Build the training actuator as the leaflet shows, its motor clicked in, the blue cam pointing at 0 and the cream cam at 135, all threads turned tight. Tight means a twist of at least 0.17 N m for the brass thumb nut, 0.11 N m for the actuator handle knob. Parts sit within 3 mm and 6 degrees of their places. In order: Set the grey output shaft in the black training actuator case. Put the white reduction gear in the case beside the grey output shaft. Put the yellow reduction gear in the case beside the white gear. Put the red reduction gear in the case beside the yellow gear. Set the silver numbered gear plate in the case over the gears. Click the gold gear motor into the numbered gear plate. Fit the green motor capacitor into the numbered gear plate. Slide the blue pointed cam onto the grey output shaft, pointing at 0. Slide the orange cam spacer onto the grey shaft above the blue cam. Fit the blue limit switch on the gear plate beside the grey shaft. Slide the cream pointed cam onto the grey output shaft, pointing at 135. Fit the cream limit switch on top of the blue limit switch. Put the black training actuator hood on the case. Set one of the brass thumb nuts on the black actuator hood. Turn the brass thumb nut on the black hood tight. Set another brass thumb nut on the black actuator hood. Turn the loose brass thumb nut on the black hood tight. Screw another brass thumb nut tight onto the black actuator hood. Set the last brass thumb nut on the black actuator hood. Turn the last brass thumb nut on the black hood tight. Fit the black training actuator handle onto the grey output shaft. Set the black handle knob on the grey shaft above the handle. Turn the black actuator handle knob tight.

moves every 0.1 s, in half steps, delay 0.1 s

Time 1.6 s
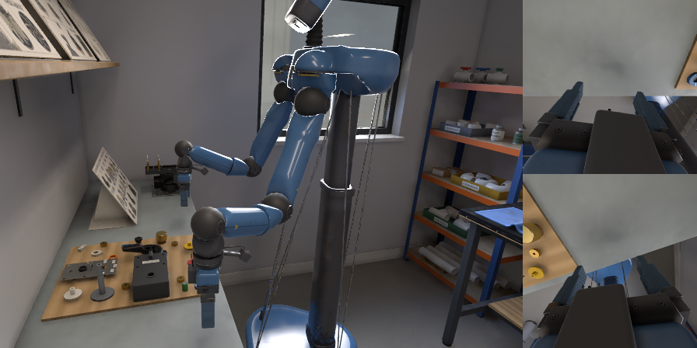C518 R421643594500600500487500599094e492609623 L472643421500600500487500599094e514602487

hold
L505502527
L510506567
L513510593498500501500
L514510599496500502500
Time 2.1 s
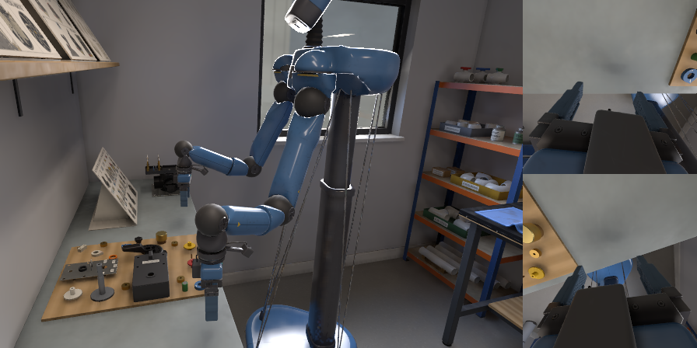C518 R421643594500600500487500599094e492609623 L474645434500600499487501599094e518608497

L514510596496500505500
L514510595496500505500
L514510595497500504500
L514512596
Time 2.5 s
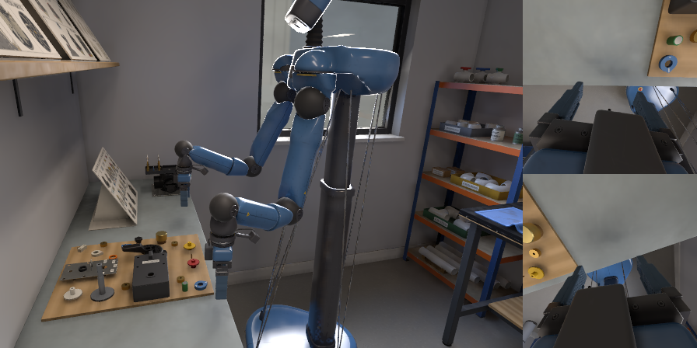C518 R421643594500600500487500599094e492609623 L477647455497600495487504599094e528615515

L514512596
L514510596503500501500
L514510596
L514510596504500498500
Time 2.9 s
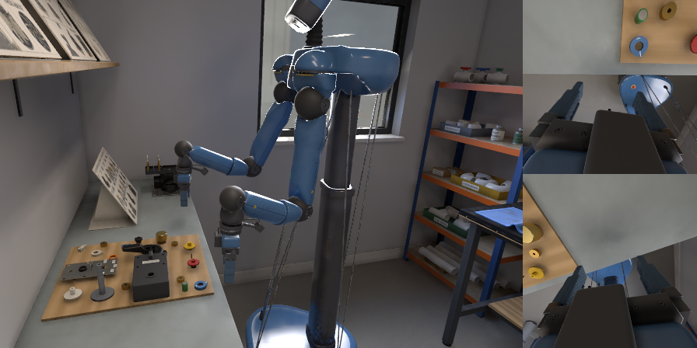C518 R421643594500600500487500599094e492609623 L480649477496600496487504599094e539617529

L515510598505500497500
L515510598505500497500
L514512596504500495500
L514512596504500495500
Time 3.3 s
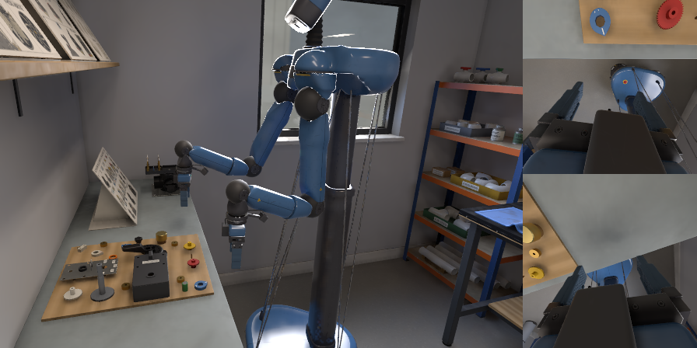C518 R421643594500600500487500599094e492609623 L484651498499600498487502599094e551617536

L515510598
L514510596
L510508571
L502504530
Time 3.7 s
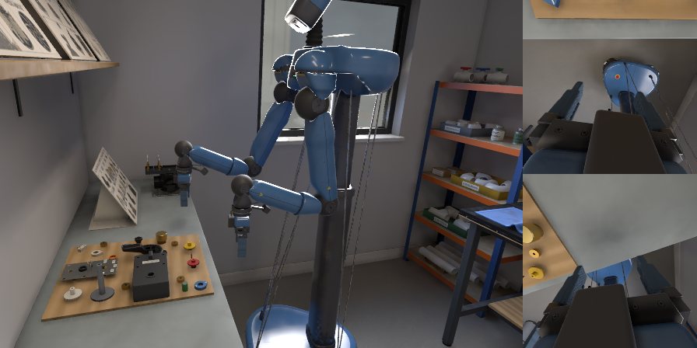C518 R421643594500600500487500599094e492609623 L487653518500600499487501599094e563615535

hold
hold
L500500500
hold
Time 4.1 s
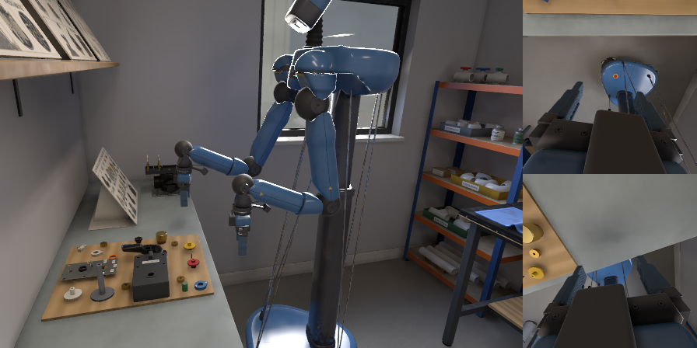C518 R421643594500600500487500599094e492609623 L487654518500600500487500599094e563615535

hold
hold
hold
hold
B501501503
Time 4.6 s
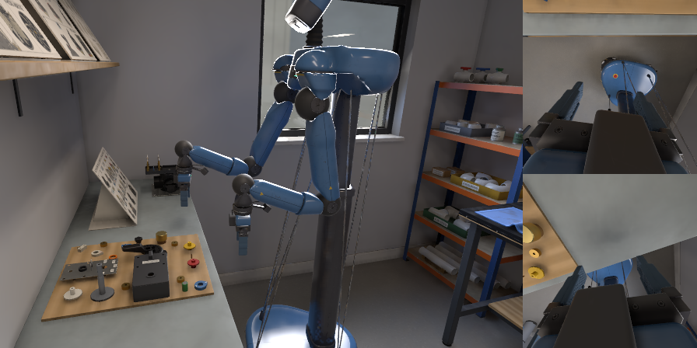C518 R421643594500600500487500599094e492609623 L487654518500600500487500599094e563615535

B502505511
L500500500 B504511521
B505516532
B507521542
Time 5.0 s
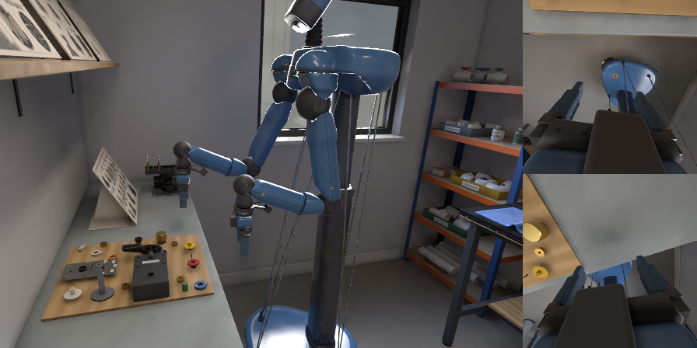C518 R420643586500600499483501599094e489609615 L489653513500600499482501598094e565615531

B508525550
L501500497 B510529558
B510532564
B511535570
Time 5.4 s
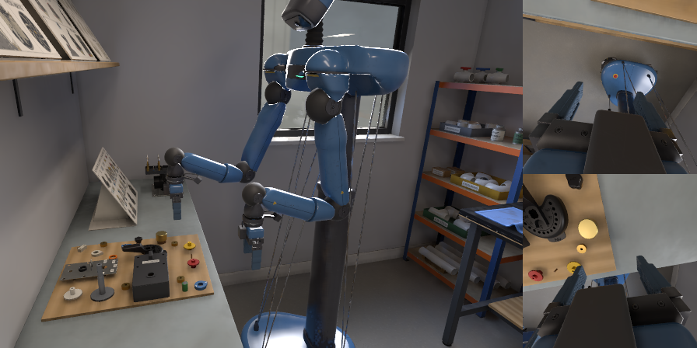C518 R420643551500600500467500594094e483609590 L500654491500600500467500594094e572615521

B511537574
B511538577
B511539578
B511539577
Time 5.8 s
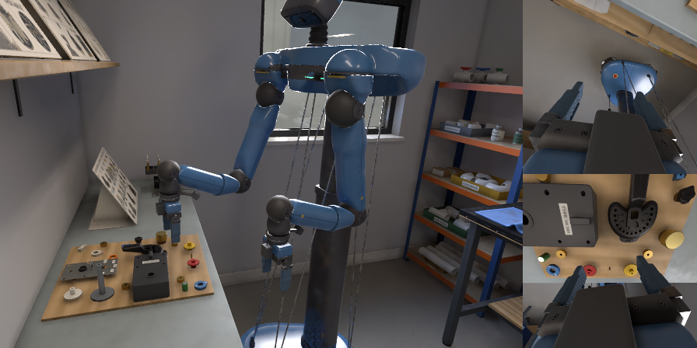C518 R429643504500600500446500584094e482609555 L521654464500600500446500584094e585615510

B511538575
B511536572
B511533568
B510530561
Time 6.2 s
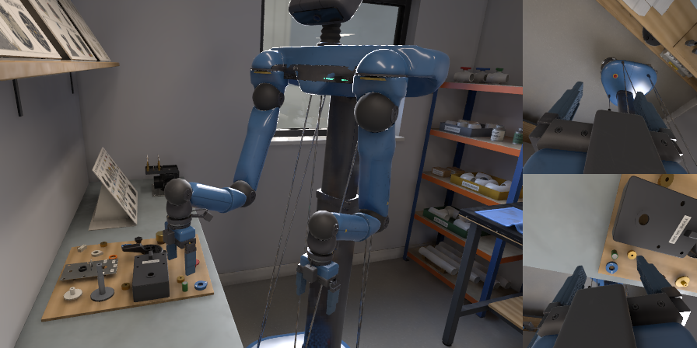C518 R450643460500600500428500570094e488609523 L549654442500600500428500569094e599615502

B508526554
B507522545
B506517536
B505513526
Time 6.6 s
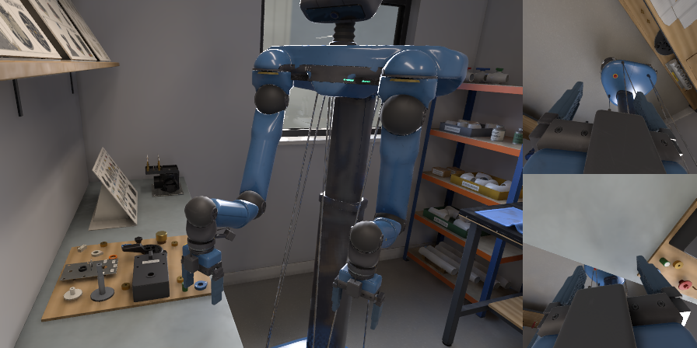C518 R469643434500600500418500558094e496609504 L570654431500600500418500557094e609615499

B503508516
hold
hold
hold
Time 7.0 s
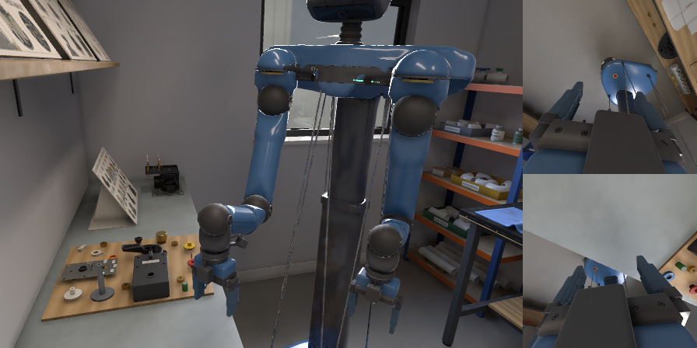C518 R475643427500600500416500554094e498609500 L575654429500600500416500554094e611615498

hold
hold
hold
R458496515495512503460
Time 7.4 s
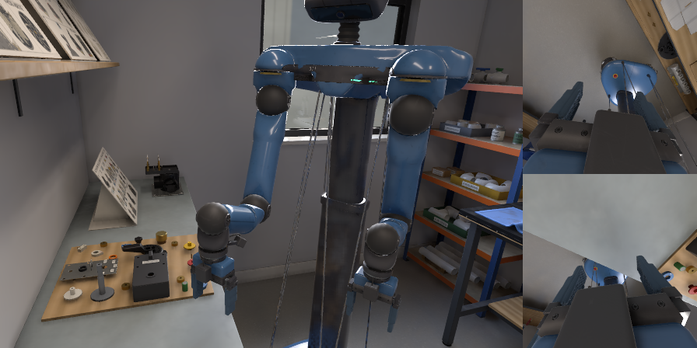C518 R474643428500600500416500554094e498609500 L575654430500600500416500554094e611615498

R414490534490524503460
R396490543492528502460
R396490543496528502500
R400490541499528503500
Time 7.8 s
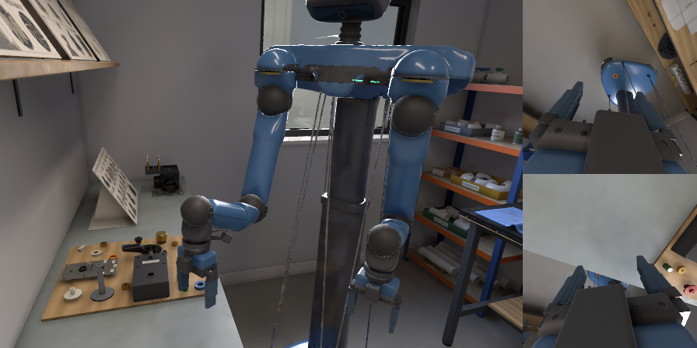C518 R457642435498600495427502568089e492610505 L575654430500600500416500554094e611615498

R403490540499528503460
R404490541501528502461
R402488542502528499500
R401488543504528498500
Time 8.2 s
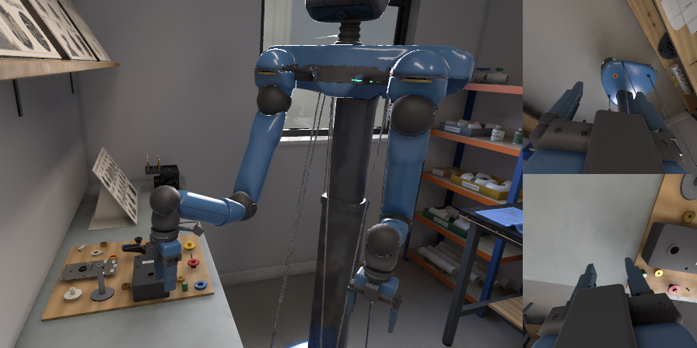C518 R435639444497600495443502582054e483607505 L575654430500600500416500554094e611615498

R401488543504528498500
R401490543504528495500
R402490542504528495500
R406488540504528498500
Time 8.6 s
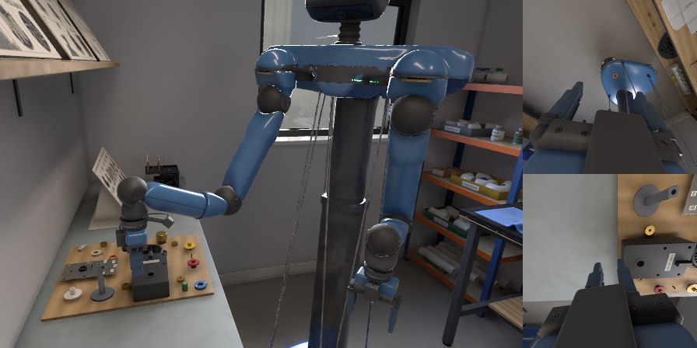C518 R412637454500600499462501593028e470601504 L575654430500600500416500554094e611615498

R408490539502526499500
R411494538500526500500
R419498536501524502500
R445508524501516502500
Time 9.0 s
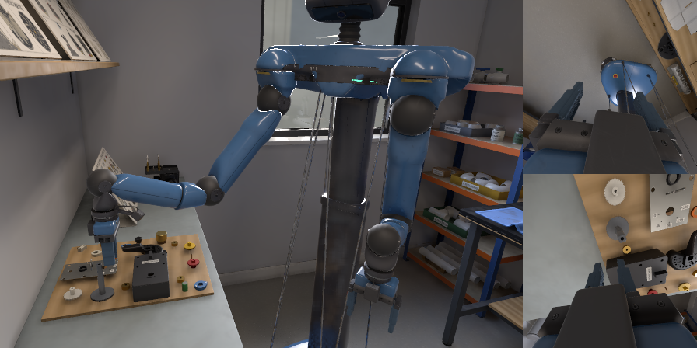C518 R392636463501600500482500598028e457593504 L575654430500600500416500554094e611615498

R470516511
R488518504499502503500
R498514501
R502508499500500500500
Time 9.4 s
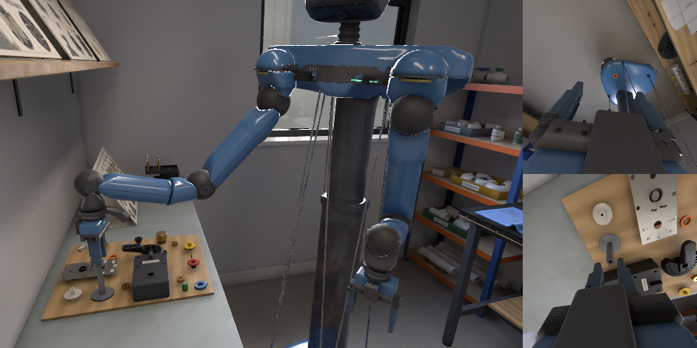C518 R386639466500600500487500599028e455592505 L575654430500600500416500554094e611615498

hold
R500500500
hold
hold
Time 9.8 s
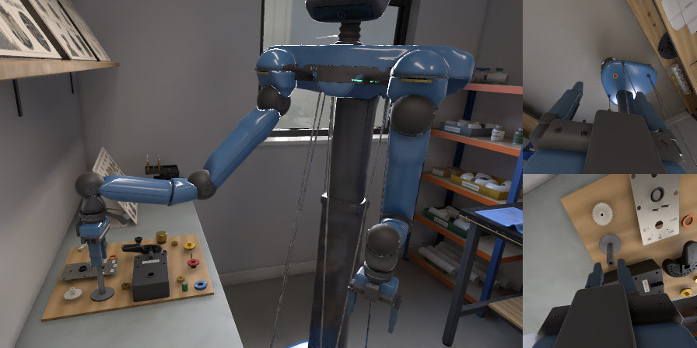C518 R386640466500600500487500599028e455591505 L575654430500600500416500554094e611615498

hold
R500504500500478500500
R500510500500456500500
R498518501500456500500
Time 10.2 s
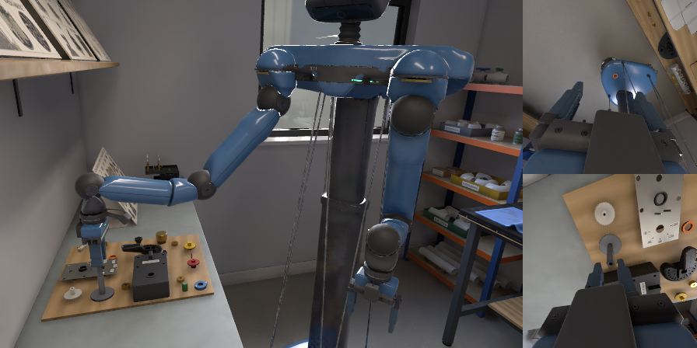C518 R386641466500600500471500596028e455591505 L575654430500600500416500554094e611615498

R499526503500468500500
R499534503500484500500
R500536500500496500472
R502522499
